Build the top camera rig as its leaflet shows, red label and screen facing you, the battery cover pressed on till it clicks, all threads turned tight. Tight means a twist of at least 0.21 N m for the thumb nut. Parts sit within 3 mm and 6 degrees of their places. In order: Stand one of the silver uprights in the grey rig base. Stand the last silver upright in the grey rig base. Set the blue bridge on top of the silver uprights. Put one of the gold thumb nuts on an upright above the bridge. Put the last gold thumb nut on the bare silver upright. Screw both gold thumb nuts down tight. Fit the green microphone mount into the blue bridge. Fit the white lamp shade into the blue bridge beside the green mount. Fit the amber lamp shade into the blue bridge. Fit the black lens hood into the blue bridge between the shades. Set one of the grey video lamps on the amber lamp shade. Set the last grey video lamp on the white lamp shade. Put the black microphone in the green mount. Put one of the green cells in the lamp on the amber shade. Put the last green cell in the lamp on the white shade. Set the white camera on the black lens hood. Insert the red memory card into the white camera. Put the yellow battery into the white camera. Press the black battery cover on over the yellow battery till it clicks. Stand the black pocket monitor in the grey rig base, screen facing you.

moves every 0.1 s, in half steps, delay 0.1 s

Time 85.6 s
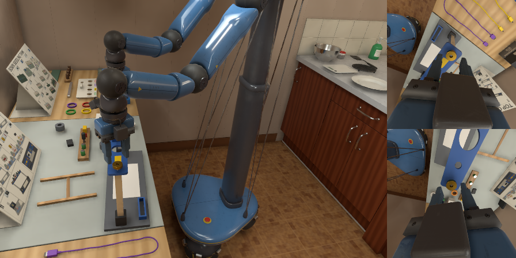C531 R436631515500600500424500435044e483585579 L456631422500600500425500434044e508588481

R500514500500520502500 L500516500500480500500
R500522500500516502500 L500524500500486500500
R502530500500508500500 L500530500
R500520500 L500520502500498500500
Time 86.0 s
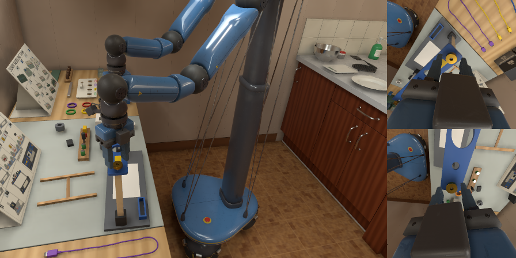C531 R436636514499600500416499445044e483586579 L456636422500600500434500425044e508588481

R500506502500502500500
hold
R500500500500500500478 L502498500500500502478
R500500500 L502500500
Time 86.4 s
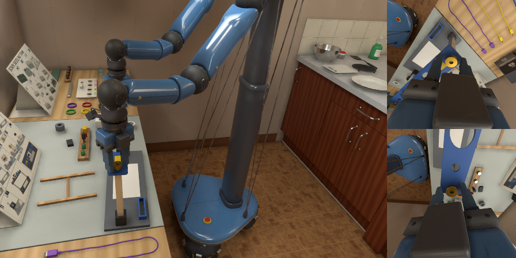C531 R436638514500600500416500446044e483586579 L456638422500600500434500425044e509589481

L502500500500500500500
hold
hold
hold
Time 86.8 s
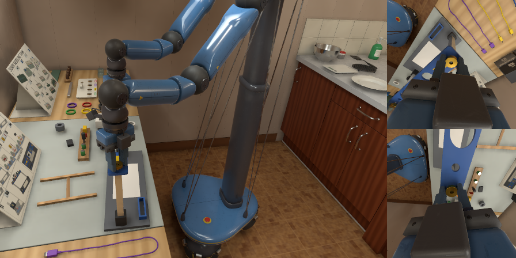C531 R436638514500600500416500446029e483586579 L456638422500600500434500425029e509589481

hold
R502500500500500500490
L500498500500500500490
hold
hold
R500500502
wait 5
R500500500500540500500 L500500502500544500500
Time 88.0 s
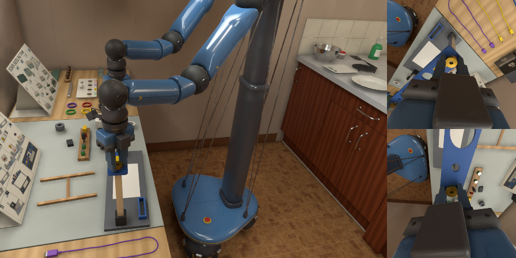C531 R436638514500600500416500446029e483586579 L456638422500600500434500425029e509589481

R500500500500582500500 L500500502500590500500
R500500500498596500500 L500500502500606500500
R500500500498596500500 L500500500500606500500
R500500500500598500500 L500500500500606500500
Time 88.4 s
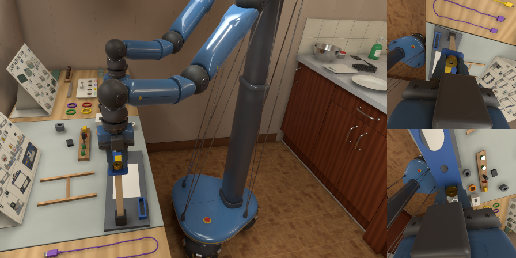C531 R436638514499600500401499510029e483586579 L456638422500600500401500488029e509589481

R500500500500598500500 L500500500500606500500
R500500500500598500500 L500500500500606500500
R502500500500598500500 L500500502500606500500
R502500500498596500500 L500500502500606500500
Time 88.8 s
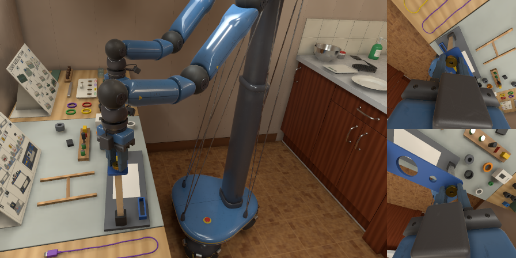C531 R436638514499600500427499569029e483586579 L456638422500600500417500556029e509589481

R500500502498596498500 L500500500500608502500
R500500502498598498500 L500500500500608502500
R500500500498598500500 L500500500500606500500
R500500500500598500500 L500500502500606500500
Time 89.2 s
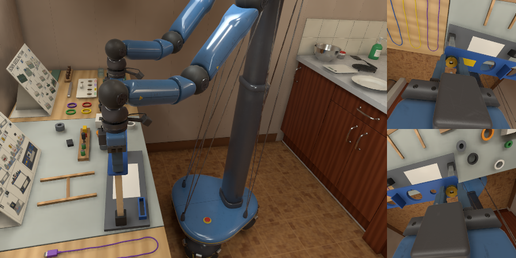C531 R436638515499600500492500600029e483586579 L456638422500600500483500599029e509589481

R500500498500596498500 L500500502500606500500
R500500500498596500500 L500500500500606500500
R502500500498598500500 L500500500500606500500
R502500500498598500500 L500500500500606500500
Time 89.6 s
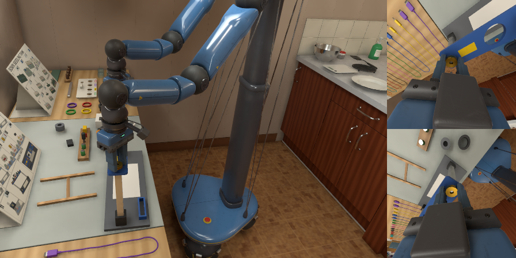C531 R436638515500600500569500573029e483586579 L456638422500600500567500574029e509589481

R500500500500598500500 L500500500500606500500
R500500500500598500500 L500500500500606500500
R500500500498598500500 L500500500500608500500
R500500500498596500500 L500500500500608500500
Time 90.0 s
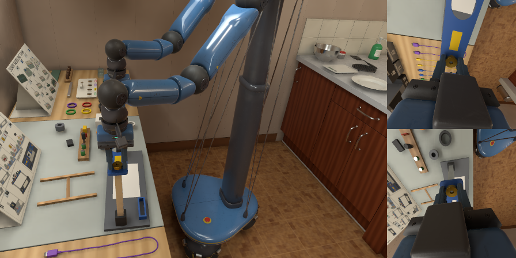C531 R436638514500600500600500507029e483586579 L456638422500600500600500502029e508589481

R500500500500590500500 L500500500500598500500
R500500500500556500500 L500500500500560500500
R500500500500520500500 L500498500500522502500
hold
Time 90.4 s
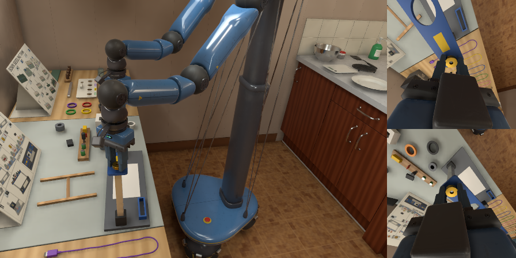C531 R436638514500600500593500464029e483586579 L456638422500600500590500456029e509589481

hold
R500500500500500500510 L500498502500500500510
R500500500500500500507 L500498502500500500507
hold
hold
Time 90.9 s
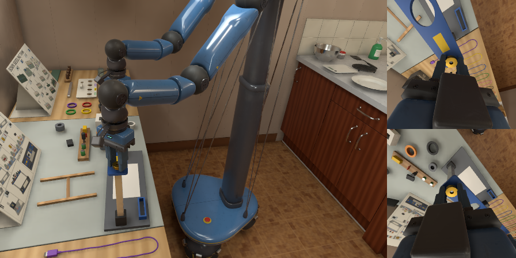C531 R436638514500600500593500464029e483586579 L456638422500600500590500456029e509589481

hold
L500500500
R500498502500492500500 L500500500500492500500
R500498502500454500500 L500500500500454500500
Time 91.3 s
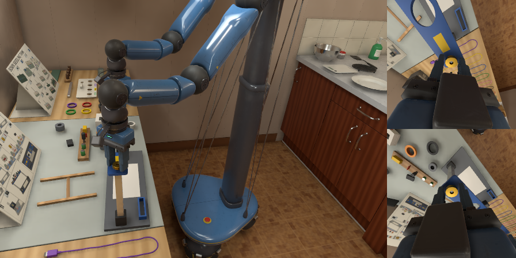C531 R436638514500600500594500465036e483586579 L456638422500600500590500456036e509589481

R500500500500414500500 L500500500500414500500
R500500500500396500500 L500500500500396500500
R502498500500392500500 L502498500500392500500
R502498500500392500500 L502498502500392500500
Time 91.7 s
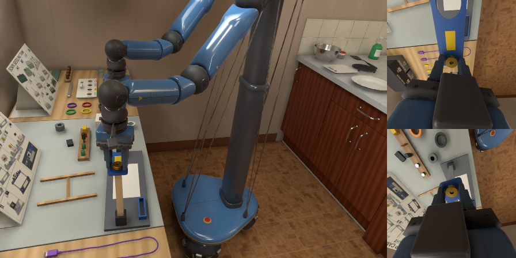C531 R436638514500600500596500528036e483586579 L456638422500600500598500519036e509589481

R500500500500392500500 L500500502500392500500
R500500500500392500500 L500500500500392500500
R500498502500392500500 L500498500500392500500
R500498502500392500500 L500498500500392500500
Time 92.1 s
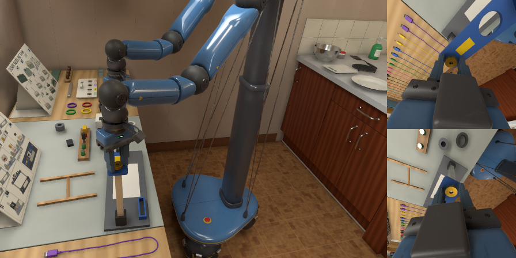C531 R436638514500600500545500589036e483586579 L456638422500600500553500585036e509589481

R500500500500392502500 L500500502500392500500
R500500500500392502500 L500500502500392500500
R502500500502392500500 L500500500502392500500
R500500502502392500500 L502498500502392500500
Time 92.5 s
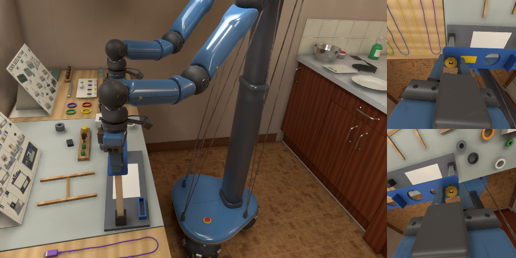C531 R436638514499600500465500594036e483586579 L456638422500600500474500597036e509589481

R500498500500392500500 L502498500500392500500
R500498500500392500500 L500500500500392500500
R500500500500392500500 L500500500500392500500
R500500502500392500500 L500498502500392500500
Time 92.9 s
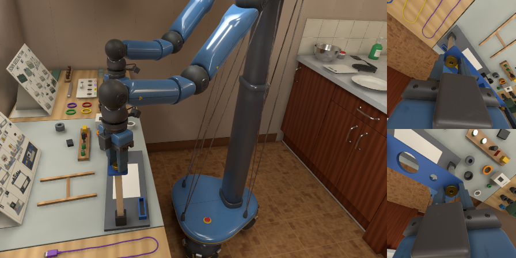C531 R436638514500600500408500538036e483586579 L456638422500600500412500547036e509589481

R500498502500392502500 L500498502500392500500
R502498500500392502500 L500500500500392500500
R502500500500392500500 L500500500500392500500
R500500500502392500500 L500500500500392500500
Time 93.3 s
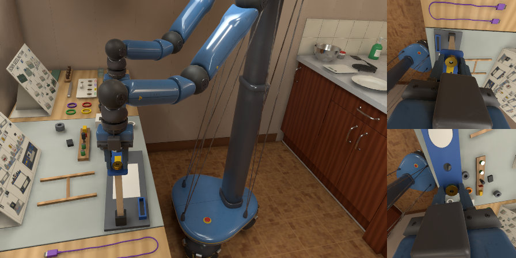C531 R436638514499600499409499458036e483586579 L456638422500600500406500467036e508589481

R500500500500392500500 L500498500500392500500
R500500500500392500500 L500498500500392500500
R500500502500392502500 L502498502500392500500
R500498500500392502500 L502500502500392500500
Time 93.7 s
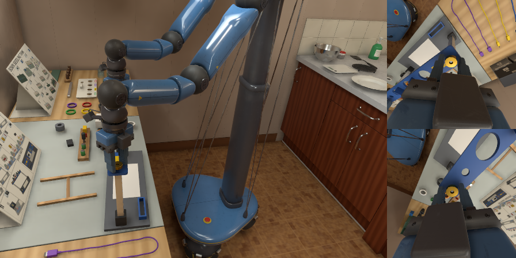C531 R436638514500600500469500405036e483586579 L456638422500600500460500408036e508589481

R502498500500392500500 L500500500500392500500
R500498500500392500500 L500500500500392500500
R500500500500400500500 L500498500500400500500
R500500500500438500500 L500500500500438500500
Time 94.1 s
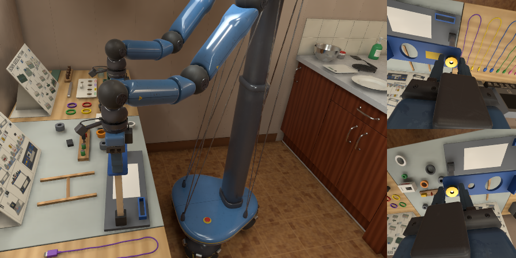C531 R436638514500600500548500412036e483586579 L456638422500600500540500408036e509589481

R500500500500478500500
R500498502
R500498502500500500487 L500498502500500500487
hold
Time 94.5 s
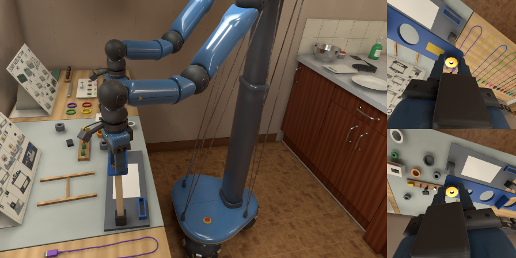C531 R436638514500600500564500423036e483586579 L456638422500600500555500417036e509589481

hold
hold
R500500500500500500491
hold
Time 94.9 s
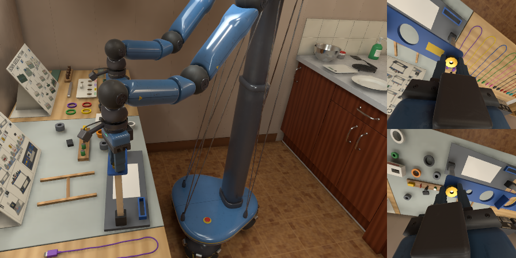C531 R436638514500600500564500423028e483586579 L456638422500600500555500417028e509589481

R502500500500508500500 L502500500500508500491
R502500500500546500500 L500500500500546500500
R500500500500588500500 L500500500500586500500
R500500500500604500500 L500500500498604500500
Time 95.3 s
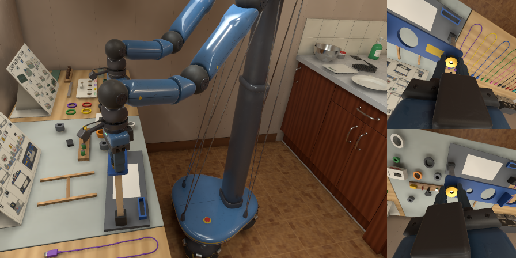C531 R436638514500600500543500410028e483586579 L456638422500600500534500406028e508588481

R500500500500608500500 L500500500498608500500
R500500500500608500500 L500500500500608500500
R500500500500608500500 L500500500500608500500
R500500500500608500500 L500500500500608500500
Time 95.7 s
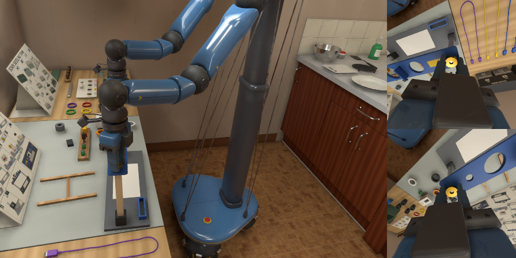C531 R436638514500600500464500407028e483586579 L456638422500600500455500411028e509589481

R500500502500608500500 L500500500500608500500
R500500502498608500500 L500500500500608500500
R500500500498608500500 L500500500500608500500
R500500500500608500500 L500500500500608500500
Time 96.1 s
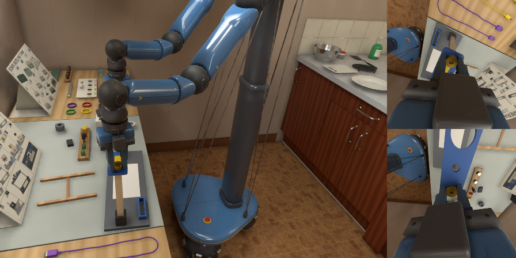C531 R436638514499600499407499463028e483586579 L456638422500600500404500473028e508589481

R500500500500608498500 L500500500500608500500
R500500500500608498500 L500500500500608500500
R500500500500608500500 L500500500500608500500
R502500502500608500500 L500500502500608500500
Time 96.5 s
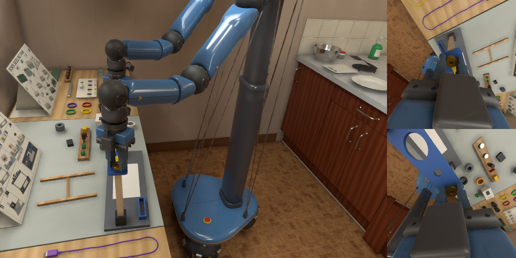C531 R436638514500600500410500543028e483586579 L456638422500600500414500552028e509589481

R502500502498608500500 L500500502500608500500
R500500500498610500500 L500500500500608500500
R500500500500610498500 L500500500500608500500
R500500500500608498504 L500500500500608500500
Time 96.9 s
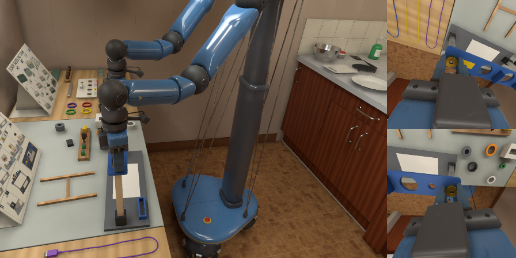C531 R436638514499600500471500596027e483586579 L456638422500600500479500598028e509589481

R500500500500608500500 L500500500500608500500
R502500500500608500500 L500500500500610500500
R502500500498608500500 L500500502500610500500
R500500500498608500500 L500500502500608500500
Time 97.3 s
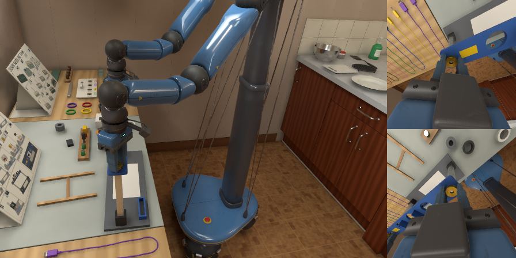C531 R436638514499600500550500587027e483586579 L456638422500600500558500581028e509589481

R500500500498608500500 L500500502500608500500
R500500500498608500500 L500500500500608500500
R500500500498608500500 L500500500500608500500
R500500500498608500500 L500500500500608500500
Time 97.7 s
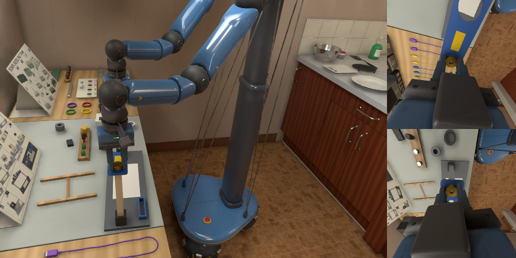C531 R436638515500600500597500522027e483586579 L456638422500600500599500513028e509589481

R500500500500602500500 L500500500500600500500
R500500500500562500500 L500500500500562502500
R500500500500522500500 L500500500500522502500
L500500500500504500500
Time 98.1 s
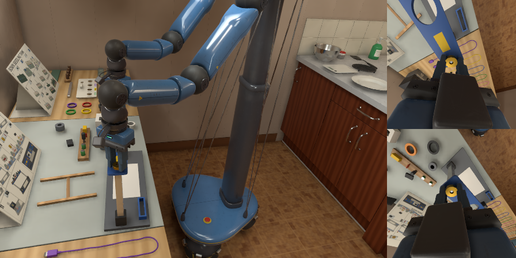C531 R436638514500600500594500465027e483586579 L456638422500600500590500456028e509589481

hold
R500500500500500500510 L500500500500500500510
R500500500500500500509 L500500502500500500508
hold
hold
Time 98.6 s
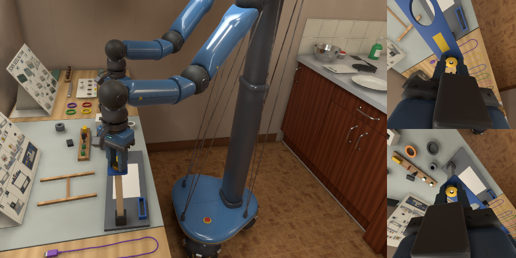C531 R436638514500600500593500464027e483586579 L456638422500600500590500456028e509589482

hold
L500498500
R500498500500492500500 L502498500500492500500
R502498500500454500500 L502498500500454500500
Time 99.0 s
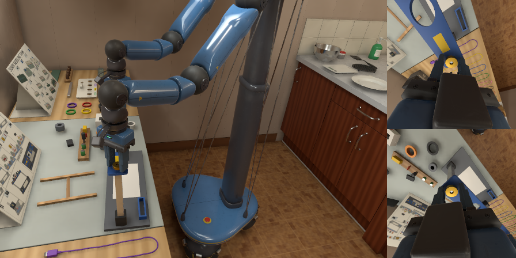C531 R436638514500600500594500465036e483586579 L456638422500600500590500456036e509589482

R502498500500414500500 L500500500500414500500
R500500500500394500500 L500500500500396500500
R500500500500392500500 L500498500500392500500
R500500502500392500500 L500498500500392500500
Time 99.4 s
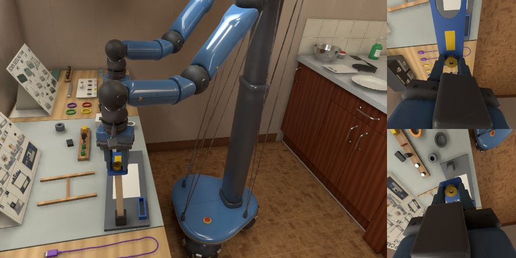C531 R436638514500600500596500528036e483586579 L456638422500600500598500519036e509589481

R500500502500392500500 L500498500500392500500
R500498500500392500500 L500500502500392500500
R500498500500392500500 L500500502500392500500
R500500500500392500500 L502500500500392500500
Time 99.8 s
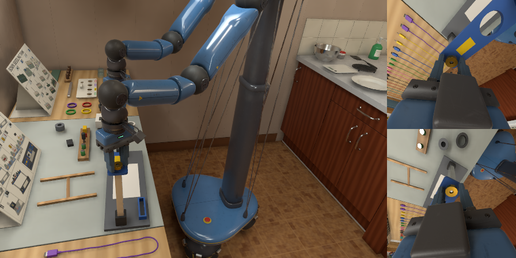C531 R436638514500600500554500584036e483586579 L456638422500600500561500579036e509589481

R500500500500392500500 L502498500500392500500
R500498500500392500500 L500498500500392500500
R500498502500392502500 L500500500500392500500
R500500502500392502500 L500500500500392502500
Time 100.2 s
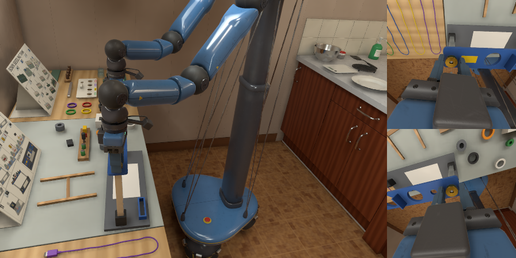C531 R436638514500600499465500594036e483586579 L456638422500600500474500597036e509589481

R502500500502392500500 L500498502500392502500
R502500500502392500500 L500498502502392500500
R500498500500392500500 L500500500502392500500
R500500500500392500500 L500500500500392500500
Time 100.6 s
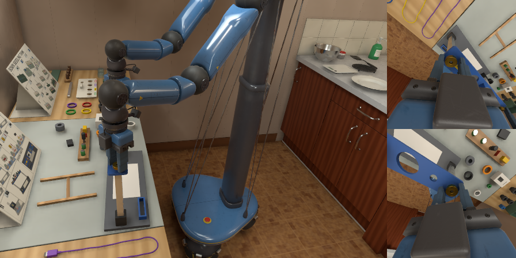C531 R436638514500600500407500538036e483586579 L456638422500600500412500547036e509589481

R500500500500392500500 L502500500500392500500
R500500502500392500500 L500498500500392500500
R500498502500392502500 L500498500500392500500
R502498500500392502500 L500500502500392500500
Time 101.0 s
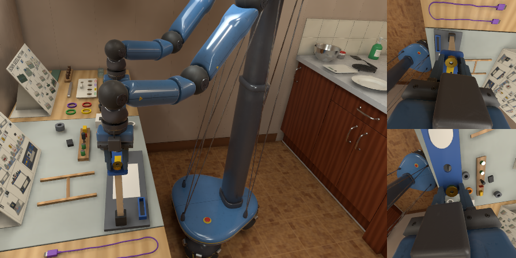C531 R436638514500600500409500458036e483586579 L456638422500600500406500467036e509589481

R502500500500392500500 L502500502500392500500
R500500500500392500500 L500498500500392500500
R500498500500392500500 L500498500500392500500
R500498500500392500500 L500500500500392500500
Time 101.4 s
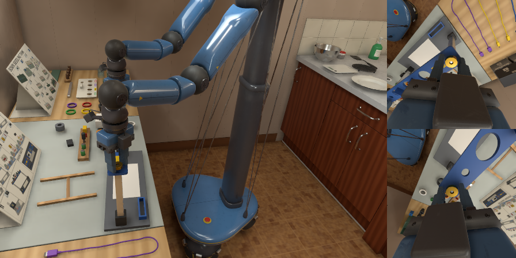C531 R436638514500600500469499405036e483586579 L456638422500600500460500408036e509589481

R500500502500392502500 L500500502500392500500
R500500502500392502500 L500498500500392500500
R502500500500400500500 L500498500500400500500
R500498500500438500500 L502500500500438500500
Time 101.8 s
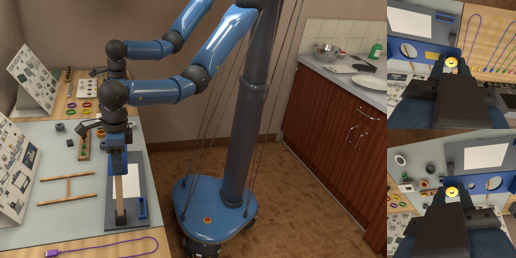C531 R436638514500600500548500412036e483586579 L456638422500600500540500408036e508589481

R500498500500478500500
hold
R500500500500500500485 L500498502500500500486
hold
hold
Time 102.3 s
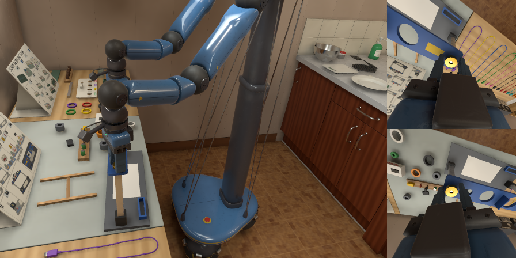C531 R436638514500600500564500423036e483586579 L456638422500600500556500417036e509589481

L500500500
hold
hold
R500500500500508500500 L500500500500508500500
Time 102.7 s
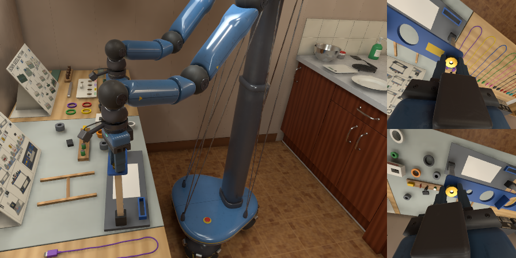C531 R436638514500600500564500423029e483586579 L456638422500600500555500417028e509589481

R500500500500546500500 L500500500500546500500
R500500500500588500490 L500500500500586500490
R500500500500604500500 L500500500500604500500
R502500502500608500500 L500500500500608502500
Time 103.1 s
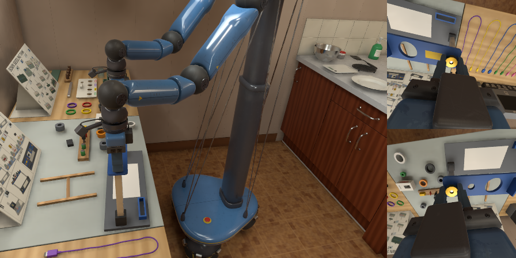C531 R436638514500600500514500401029e483586579 L456638422500600500504500400027e508589481

R502500502500608500500 L500500500500608502500
R500500500500608500500 L500500500500608500500
R500500500500608498500 L500500500500608500500
R500500500498608498500 L500500502500608502500
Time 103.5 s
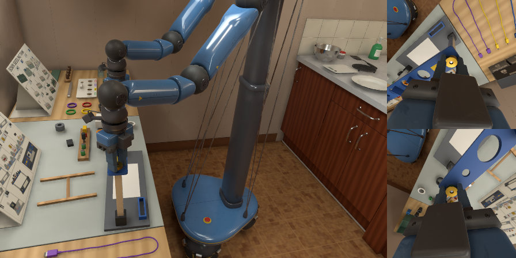C531 R436638514500600500437500422028e483586579 L456638422500600500430500429027e508588481

R500500500498608500500 L500500502500608502500
R500500500500608500500 L500500500500608500500
R500500500500608500500 L500500500500608500500
R500500500500610500500 L500500500500608502500
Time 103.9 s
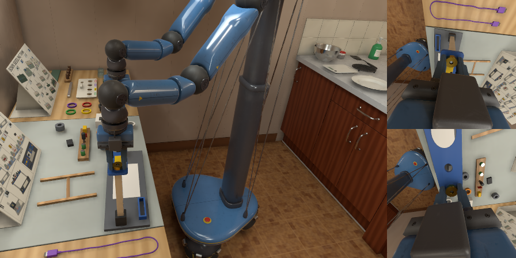C531 R436638514500600500401500483028e483586579 L456638422500600500400500492027e509589481

R500500500500608500500 L500500500500608502500
R500500500500608500500 L500500500500608500500
R500500502498608500500 L498500500500608500500
R500500502498608500500 L498500500500608502500
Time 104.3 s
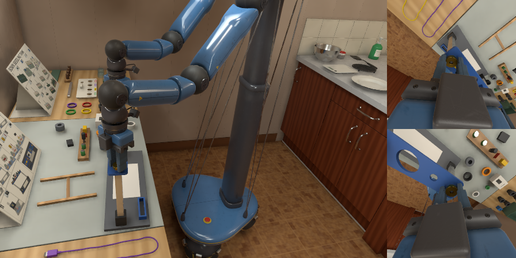C531 R436638514499600500427500569028e483586579 L456638422500600500434500575027e508589481

R500500500500608498500 L500500502500608502500
R502500500500608498500 L500500502500608502500
R502500500500608500500 L500500500500608500500
R502500500498608500500 L500500500500608500500
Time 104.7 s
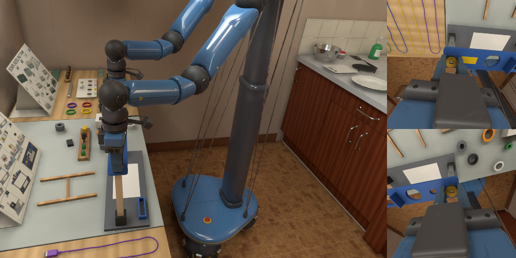C531 R436638514499600500501500600028e483586579 L456638422500600500510500600027e509589481

R500500500498608500500 L500500502500610500500
R500500500500608500500 L500500502500608500500
R500500500500608500500 L500500500500608500500
R500500500498608500500 L500500500500608500500
